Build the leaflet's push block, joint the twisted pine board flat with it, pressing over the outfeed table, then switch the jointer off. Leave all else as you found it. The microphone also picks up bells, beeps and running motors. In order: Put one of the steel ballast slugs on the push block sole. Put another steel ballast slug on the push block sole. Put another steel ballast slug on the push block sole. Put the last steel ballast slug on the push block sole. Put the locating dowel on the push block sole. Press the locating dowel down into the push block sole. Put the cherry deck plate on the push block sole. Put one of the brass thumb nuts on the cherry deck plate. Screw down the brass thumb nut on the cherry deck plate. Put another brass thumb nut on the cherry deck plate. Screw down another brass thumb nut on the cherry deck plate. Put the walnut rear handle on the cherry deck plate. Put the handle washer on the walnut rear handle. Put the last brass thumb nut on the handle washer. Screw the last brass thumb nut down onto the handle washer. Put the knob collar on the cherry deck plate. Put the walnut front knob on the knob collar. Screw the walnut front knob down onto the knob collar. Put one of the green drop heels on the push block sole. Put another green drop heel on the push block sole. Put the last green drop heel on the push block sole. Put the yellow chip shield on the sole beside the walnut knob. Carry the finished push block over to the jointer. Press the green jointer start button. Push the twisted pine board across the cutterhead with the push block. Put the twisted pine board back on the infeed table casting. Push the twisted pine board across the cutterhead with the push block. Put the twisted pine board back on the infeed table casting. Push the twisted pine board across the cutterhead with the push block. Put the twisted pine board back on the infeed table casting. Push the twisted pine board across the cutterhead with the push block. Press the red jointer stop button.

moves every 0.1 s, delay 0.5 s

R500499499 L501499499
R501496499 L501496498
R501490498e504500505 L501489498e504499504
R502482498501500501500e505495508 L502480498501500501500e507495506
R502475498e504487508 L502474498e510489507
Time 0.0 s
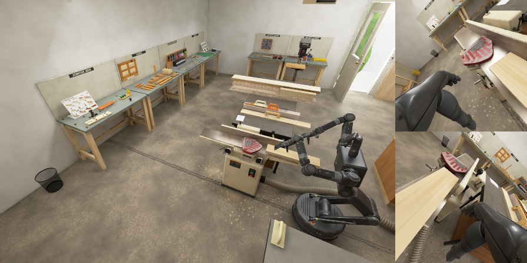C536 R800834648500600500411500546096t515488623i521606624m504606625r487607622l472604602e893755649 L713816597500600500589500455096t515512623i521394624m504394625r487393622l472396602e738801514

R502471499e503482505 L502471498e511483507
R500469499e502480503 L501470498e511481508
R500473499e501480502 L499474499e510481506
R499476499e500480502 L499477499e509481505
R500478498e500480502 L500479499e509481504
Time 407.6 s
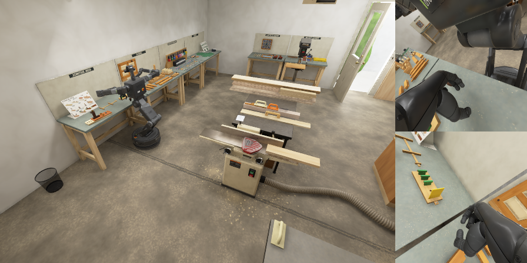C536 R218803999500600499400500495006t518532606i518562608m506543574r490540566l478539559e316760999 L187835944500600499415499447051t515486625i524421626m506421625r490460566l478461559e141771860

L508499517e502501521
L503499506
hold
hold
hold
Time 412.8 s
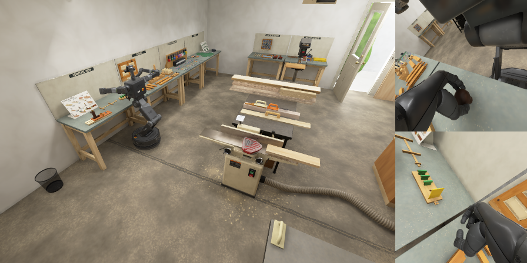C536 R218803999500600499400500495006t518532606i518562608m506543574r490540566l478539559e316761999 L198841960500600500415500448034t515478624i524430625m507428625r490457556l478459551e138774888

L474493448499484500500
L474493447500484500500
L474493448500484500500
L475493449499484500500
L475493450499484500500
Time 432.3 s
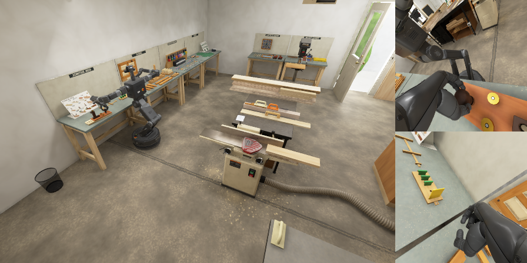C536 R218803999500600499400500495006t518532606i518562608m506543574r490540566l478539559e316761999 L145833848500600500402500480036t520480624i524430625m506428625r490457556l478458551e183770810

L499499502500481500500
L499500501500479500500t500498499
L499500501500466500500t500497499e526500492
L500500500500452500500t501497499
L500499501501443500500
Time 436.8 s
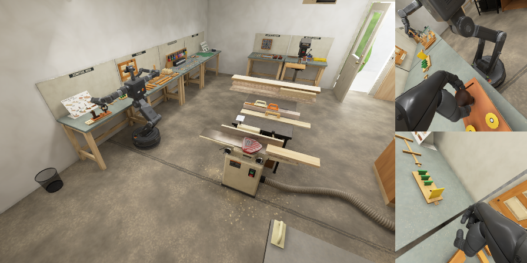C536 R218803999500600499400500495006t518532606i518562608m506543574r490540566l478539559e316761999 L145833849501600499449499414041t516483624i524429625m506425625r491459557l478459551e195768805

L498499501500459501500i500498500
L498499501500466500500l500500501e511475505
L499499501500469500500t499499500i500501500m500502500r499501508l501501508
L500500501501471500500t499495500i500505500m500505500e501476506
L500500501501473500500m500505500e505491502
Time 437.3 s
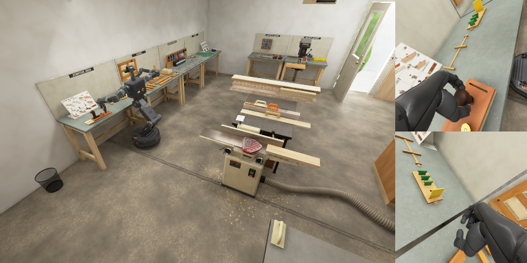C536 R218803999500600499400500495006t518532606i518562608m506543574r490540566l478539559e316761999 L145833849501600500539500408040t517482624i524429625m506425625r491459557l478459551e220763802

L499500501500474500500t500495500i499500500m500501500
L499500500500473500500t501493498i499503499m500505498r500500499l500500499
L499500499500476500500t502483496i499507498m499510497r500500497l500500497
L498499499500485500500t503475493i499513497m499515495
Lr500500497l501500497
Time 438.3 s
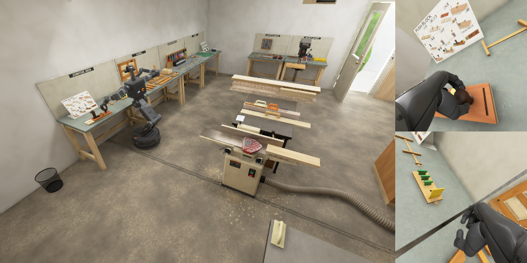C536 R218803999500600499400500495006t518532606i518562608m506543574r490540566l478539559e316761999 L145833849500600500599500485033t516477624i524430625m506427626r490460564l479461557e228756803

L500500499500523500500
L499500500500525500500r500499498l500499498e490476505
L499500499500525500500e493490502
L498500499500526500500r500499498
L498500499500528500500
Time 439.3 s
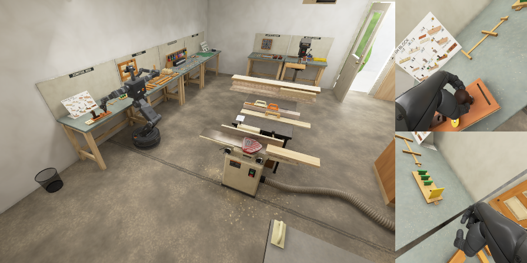C536 R218803999500600499400500495006t518532606i518562608m506543574r490540566l478539559e316761999 L145833849501600500579500439033t517477624i524431625m507428625r490459557l478459552e224749804

L498500501501561500500
L498500502501560500500
L498500502500560499500t499474492i499511497
L498500503500561500500
L498500503500561500500t498478494i499509498m499510497
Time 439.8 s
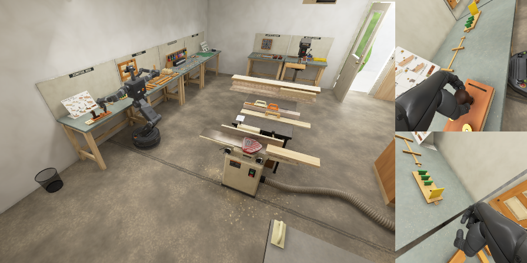C536 R218803999500600499400500495006t518532606i518562608m506543574r490540566l478539559e316761999 L145833849500600500524500403033t517478624i524431625m506428625r490457556l478458551e218761802

L499500504500560499500t499490498i499504499m500504499
L499500504499557499500t499500500i499500500m500499500
L499500504499523499500t499501500i500499500
L500500504500480500500t498501500i500498500m500497500
L500500501500449500500t498500500i500498500m500497500e528495487
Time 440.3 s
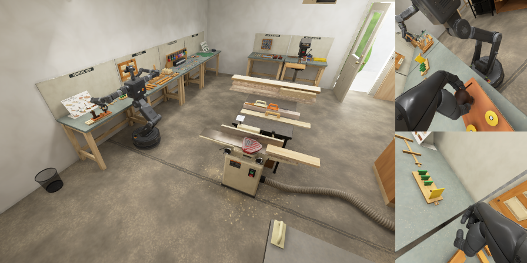C536 R218803999500600499400500495006t518532606i518562608m506543574r490540566l478539559e316761999 L145833848500600500428500430033t518478625i524432625m507429625r490457556l478458551e194767805

L500499500500441500500t499500500
L500500500500440500500e542496486
L500499500500440500500
L499499501501440500500t501498499
L499500501500440500500
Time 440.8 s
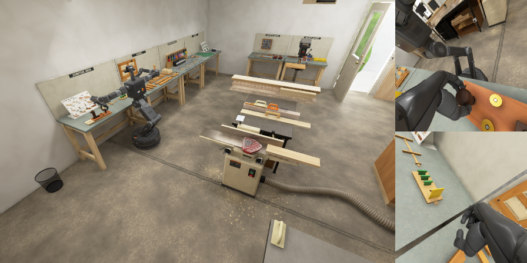C536 R218803999500600499400500495006t518532606i518562608m506543574r490540566l478539559e316761999 L144833849500600500410500457040t518483625i524429625m506427625r490457556l478458551e184769809

L499500501500440500500
L499499500500441500500
L499499500501449501500
L499499501500461501500t499500500i500499500r500501502l500501501e522476504
L499499501500468500500
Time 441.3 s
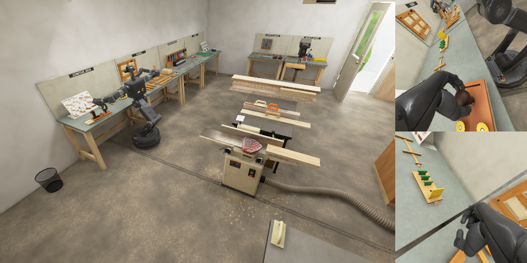C536 R218803999500600499400500495006t518532606i518562608m506543574r490540566l478539559e316761999 L145833849500600500491500400041t517483624i524428625m506425625r490457556l478458551e205766803

L498499500500471500500t497500500i499501500m500501500r501503508l501503509
L499500500500473500500t498496500i499505500m500505500r500502509l501502508
L500500502500475500500r500501507e500484505
L500500502501477500500t500496501i500500499m500501500e510509498
L500500500500476500500t500498500i500502499m500502499
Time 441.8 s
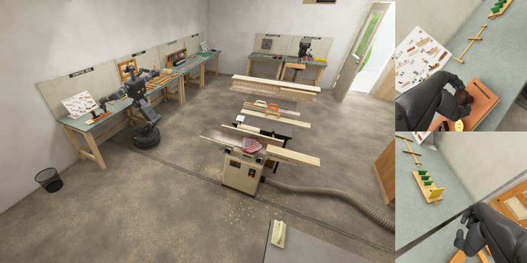C536 R218803999500600499400500495006t518532606i518562608m506543574r490540566l478539559e316761999 L145833849500600500569500428040t517482624i524427625m506425625r490458557l478459551e224755803

L499500499500476500500t501488498i499506499m500507498r500500498l500500499
L498500499500487500500t502479495i499511498m499513496r500500497l501500497
L498500499500503500500t502476493i498513497m499515495
L499500499500515500500t502480495i499510498m499512496r500500497l501499497
L499500499500520500500t501478494i499511497m500513496r500500497l501499497e491475506
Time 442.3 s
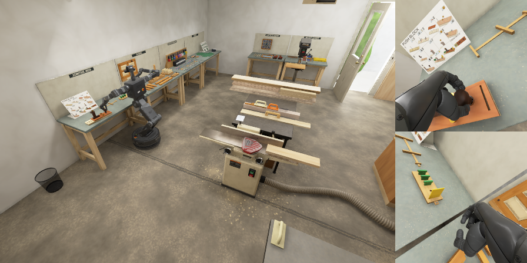C536 R218803999500600499400500495006t518532606i518562608m506543574r490540566l478539559e316761999 L145833850500600501593500464037t515480625i524429625m507426626r490460566l479461560e224747805

L499500499500521500500t500477493i499512497
L499500499499521500500r500500497l500500498
L498500499499522500500l500500498
L498500499500524500500
L498500499501526500500r500499498l500499498
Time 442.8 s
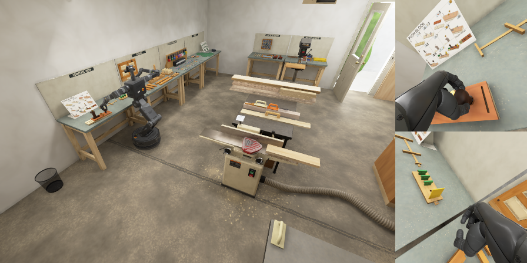C536 R218803999500600499400500495006t518532606i518562608m506543574r490540566l478539559e316761999 L145833849500600501594500467033t516477624i524430625m506427625r490460562l479460556e226749804

L498500500501527500500
L498500500500532500500
L498500501500544500500r500499499l500499499
L498500501500554500500
L497500501500559500500
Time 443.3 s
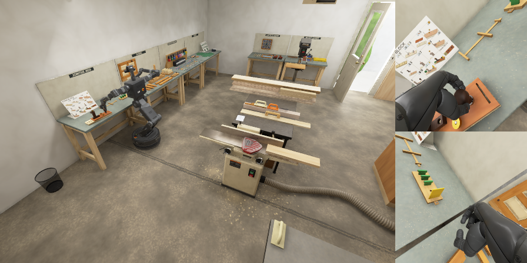C536 R218803999500600499400500495006t518532606i518562608m506543574r490540566l478539559e316761999 L145833849500600500575500434033t516477624i524431625m507428625r490460559l479460553e223746805

L497500501500561500500t499476493r499499499
L498500502500561500500
L498500502500561500500
L498500503500560500500
L498500503500561499500t499485497i499506499m500506498
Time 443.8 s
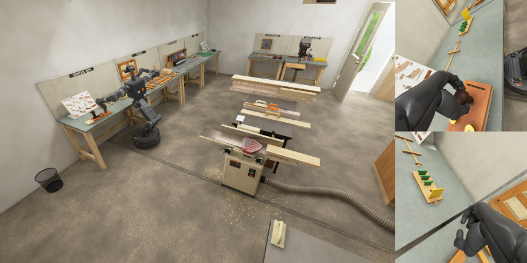C536 R218803999500600499400500495006t518532606i518562608m506543574r490540566l478539559e316761999 L145833849500600500514500401033t516478624i524432625m506428625r490458557l478458551e216761802

L498500504500561499500t500497500i500501500m500501500
L498500504499544499500t499500500i500499500m500499500
L499500504499502500500t498501500i500499500m500498500
L500499503500468500500t497501500i500498500m500497500
L500499500500464500500m500497500
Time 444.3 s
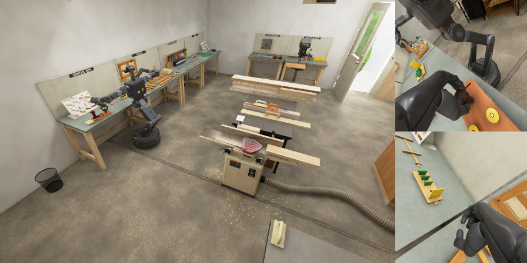C536 R218803999500600499400500495006t518532606i518562608m506543574r490540566l478539559e316761999 L145833848500600500422500438033t517479624i524432625m507429625r490458556l478458551e192767806

L500499500500473500500
L499500500500479500500t501499499
L499500501500480500500t501498499
L499500501500480500500e513500495
L499499501500474500500
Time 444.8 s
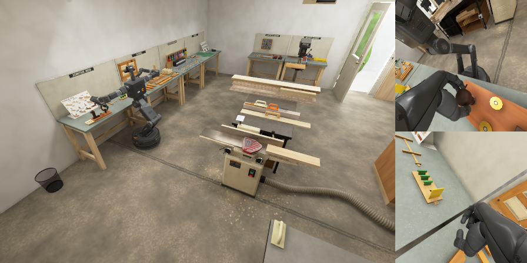C536 R218803999500600499400500495006t518532606i518562608m506543574r490540566l478539559e316761999 L145833849500600500412500453040t516483625i525429625m507427625r490458556l478458551e185769809

L499499501500461500500
L500500500500448500500t501498500
L500500500500442500500
L500499500500441500500t501497500
L499499501500440501500t501499500e548482499
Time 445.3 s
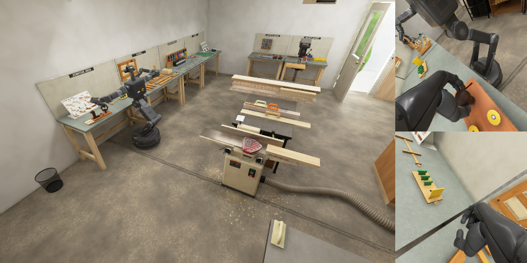C536 R218803999500600499400500495006t518532606i518562608m506543574r490540566l478539559e316761999 L145833849500600500435500424041t516483624i525429625m507425625r490458556l478458551e192767806

L498499501500444501500t500499500
L499499501501457501500t500501500
L499499501500467501500
L498500500500472500500
L498499500500473500500t498498500i499503500m500503500r501502510l501503509
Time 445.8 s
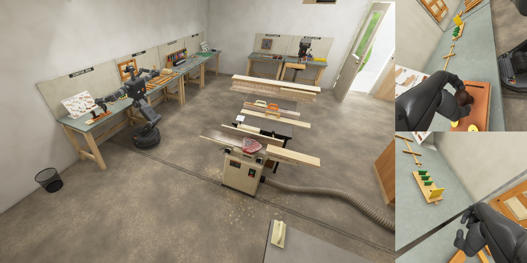C536 R218803999500600499400500495006t518532606i518562608m506543574r490540566l478539559e316761999 L145834849501600500522499402039t517481624i525429625m507425625r490458556l478458551e212761802

L499499501500476500500t498496500i499500500m500505500e488463513
L500499502501480500500m500505500r500501508e496481507
L500500501501481500500t500500501i499501500m500501500
L500500500500481500500t501491499i499506499m499505498r500500499l500499499
L499500499500481500500t502481496i499510498m499510496r500500497l501500497
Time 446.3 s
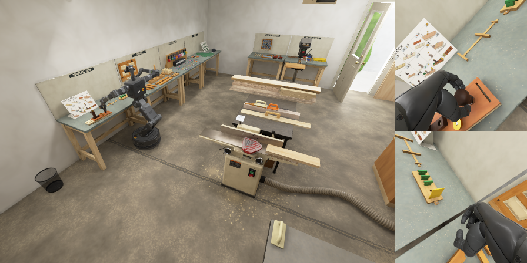C536 R218803999500600499400500495006t518532606i518562608m506543574r490540566l478539559e316761999 L144834849500600500578500438040t517482624i525428625m507425625r490458556l478458551e222748804

L499500499500481500500t502477494i499512497m499513495l501500497
L498500499500485500500t502477493i499513496m500514495r500500497l501500497
Li498513497r500500497
Lt501481495i498510497m500512496l500500498
Lt501479494i498511497m499513496r500500497l500500498
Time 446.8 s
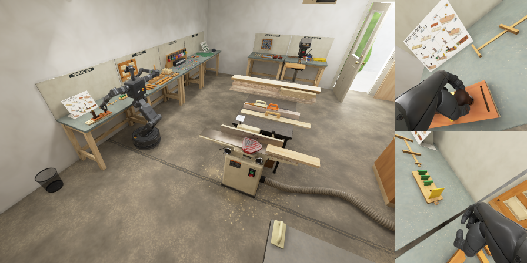C536 R218803999500600499400500495006t518532606i518562608m506543574r490540566l478539559e316761999 L145833850500600500595500468035t515478624i524430625m506427626r490460565l479461559e222743806

Lt501478494l500500498
L499500498499501500500r500499497l500499498
L499500498499506500500l500499498
L499500499500511500500
L499500499500515499500r499499499l500499499
L500500499500516499500
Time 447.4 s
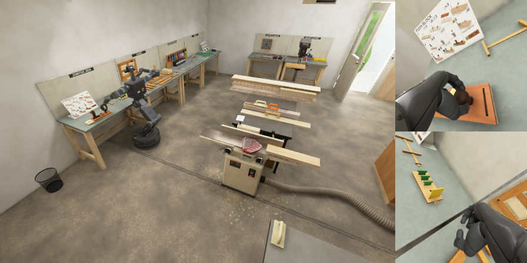C536 R218803999500600499400500495006t518532606i518562608m506543574r490540566l478539559e316761999 L144833850500600501599501484033t515477624i524431625m506427625r490460560l479461554e225750804

L499500499500516500500e486473509
L499500499500516500500r500499499l500499499e484474510
L499500498500516500500e489484506
L498500498499517501500
L498500498500521501500t499478493r500499499
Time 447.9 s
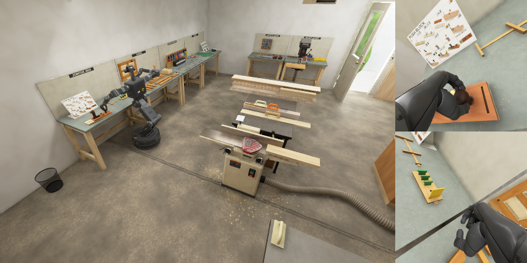C536 R218803999500600499400500495006t518532606i518562608m506543574r490540566l478539559e316761999 L145833850500600500595500469033t516477624i524431625m506428625r490459557l478459552e224746805

L498500499500525500500
L498500499501527500500
L497500499500528500500
L497500500500537500500
L497500500500548500500
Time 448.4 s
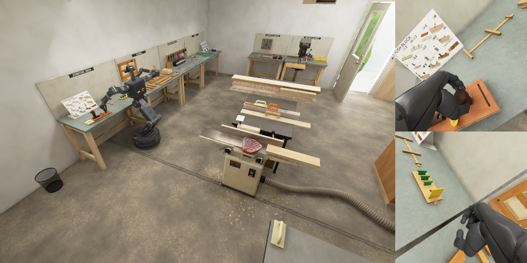C536 R218803999500600499400500495006t518532606i518562608m506543574r490540566l478539559e316761999 L145833849500600500583500444033t517477624i524431625m506428625r490458556l478458551e218738808

L497500500501546500500
L497499501501534500500
L497499501500524501500
L497499502500521501500t498476494e481502502
L497499502500520500500
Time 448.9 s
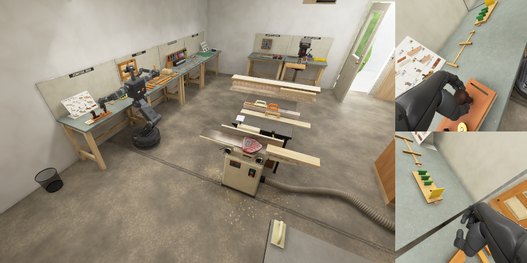C536 R218803999500600499400500495006t518532606i518562608m506543574r490540566l478539559e316761999 L145834849500600500543500410033t516478624i524432625m506428625r490457556l478458551e220756802

L496500502500521500500
L497500502500532500500
L497500503500548501500
L497500503501558500500
L497500503501560500500t498479494i499508498m501509497
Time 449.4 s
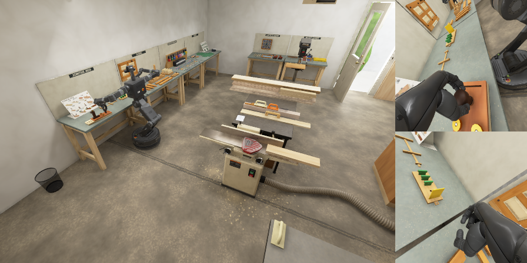C536 R218803999500600499400500495006t518532606i518562608m506543574r490540566l478539559e316761999 L145833849500600500492500400033t516478624i524432625m506429625r490457556l478458551e209762802

L497500504501561500500t499491498i499503499m500504499
L498500505500558500500t500501500i500499500m499500500
L498500505500523499500m499499500
L499500505500479499500t497501500i500499500m500498500
L499499502500450500500t498501500i500499500m500497500
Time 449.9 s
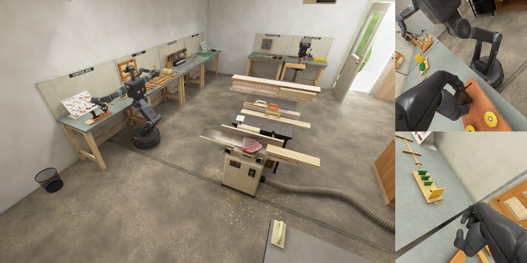C536 R218803999500600499400500495006t518532606i518562608m506543574r490540566l478539559e316761999 L145834848500600500429500430033t516479624i524433624m506429625r490457556l478458551e194766806

L500499500501441500500e536488486
L500500500501440500500
L499500501501441500500t501499500
L499499501500440500500e550486490
L499499501500440501500
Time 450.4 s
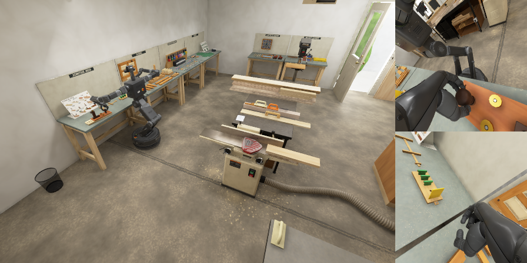C536 R218803999500600499400500495006t518532606i518562608m506543574r490540566l478539559e316761999 L144834849500600499410500457039t515483624i524430625m506428625r490457556l478458551e184769809

L499499501500440501500
L499499501500441501500
L499499501501452501500
L498499501501464501500i499500500
L498500501500472500500
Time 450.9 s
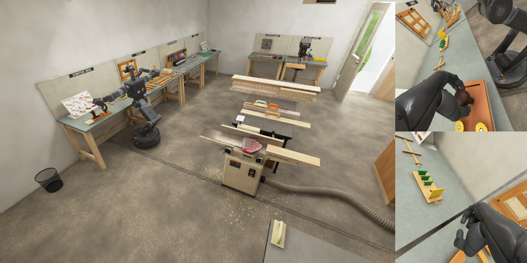C536 R218803999500600499400500495006t518532606i518562608m506543574r490540566l478539559e316761999 L145834849501600500491500400040t515483624i524429625m505426625r490457556l478458551e204762803

L498500500500474500500
L499500499499476501500t499496500i500499500m501503500r500503511l501503509e485455517
L499499499499480501500t499494500m501504500e476453522
L501499503501486499500i500499500m501504500
L501499503502488499500t500499500m500501500r500500502
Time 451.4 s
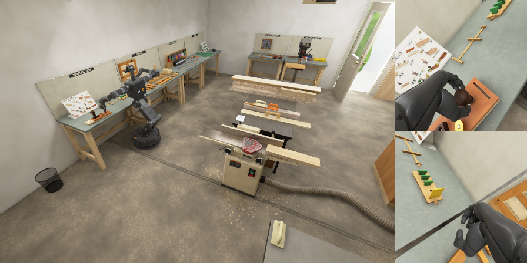C536 R218803999500600499400500495006t518532606i518562608m506543574r490540566l478539559e316761999 L145834849500600500568500427040t516483624i524429625m505426625r490457556l478458551e221750804

L500500502501487500500t502489498i499504500m500505498r500499499l500499499
L499500499500486501500t503480495i499509498m500511496r500500497l501500497
L499500499500487500500t503474493i499512498m499514496r500500497l501500497e515523491
L498500500500487499500t502480495i499509498m499513496r500500497l501500497e507514495
L498500500500487499500t501485497i499506499m499511497r500500497
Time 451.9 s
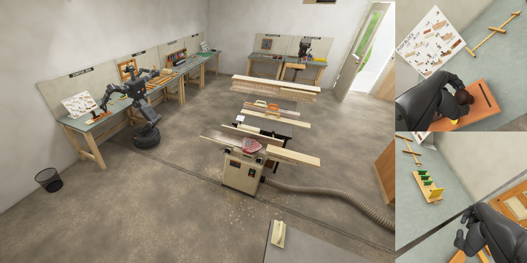C536 R218803999500600499400500495006t518532606i518562608m506543574r490540566l478539559e316761999 L145833849500600500588499453038t514480625i524427625m506427626r490460566l479461560e214731811

L498500500500487500500r500500497l500500498
L499500499499494500500t501484496r500500497l500500498
L499500499500502500500l500499498
L499500499500508500500i499506499r500499497l500499498
L499500500500510500500t500483495i499507498m500511496l500499498
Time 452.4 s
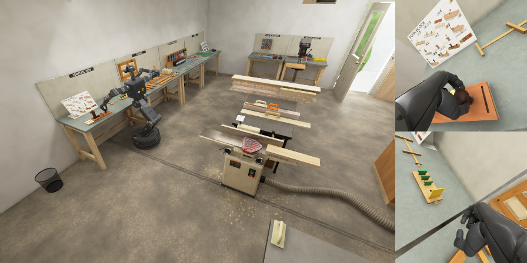C536 R218803999500600499400500495006t518532606i518562608m506543574r490540566l478539559e316761999 L145834849500600501596500472034t516477624i524429625m506427625r490460563l479461557e222743806

L499500500500511500500t499482495l500499498
L499500500500511500500i499508498r500499498
L499500500500511500500t498484496i500506499m500509497l500499499
L499500500500510500500r499499499
L499500500500510500500r499498499
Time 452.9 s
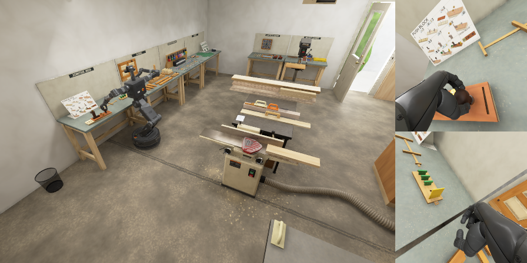C536 R218803999500600499400500495006t518532606i518562608m506543574r490540566l478539559e316761999 L145834849500600500597500476034t517477624i523429625m506427625r490459558l479460553e223745805

L499499499500510500500
L498499499499510500500
L498500500499510500500t498483496i499507499m500511497
L498500500500511500500t497480494i499508498m500512496
L498500500501511500500t498477493i499509498m500513496
